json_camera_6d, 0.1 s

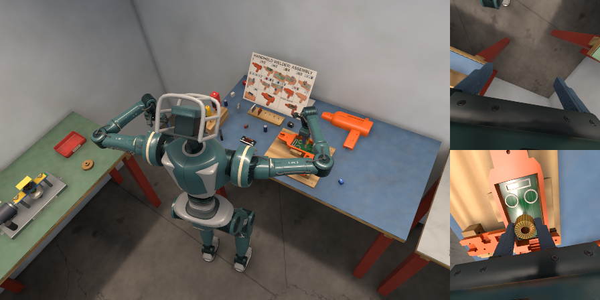R 434 -57 1686, 12 59 80, 55 -71 44, 35. L -370 -133 1807, 13 58 80, -93 -20 29, 110. Base. Camera 1471, -12 -59 -80
{"right": {"position": [0.434, -0.057, 1.686], "rotation": [-0.824, -0.387, 0.413, 0.552, -0.710, 0.437], "gripper": 0.035}, "left": {"position": [-0.370, -0.133, 1.807], "rotation": [-0.336, 0.786, -0.520, -0.934, -0.204, 0.295], "gripper": 0.110}, "base": [0.000, 0.000, 0.000]}

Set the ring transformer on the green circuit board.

{"right": {"position": [0.434, -0.054, 1.689], "rotation": [-0.824, -0.387, 0.413, 0.552, -0.710, 0.437], "gripper": 0.001}, "left": {"position": [-0.370, -0.133, 1.807], "rotation": [-0.336, 0.786, -0.520, -0.934, -0.204, 0.295], "gripper": 0.110}, "base": [0.000, 0.000, 0.000]}
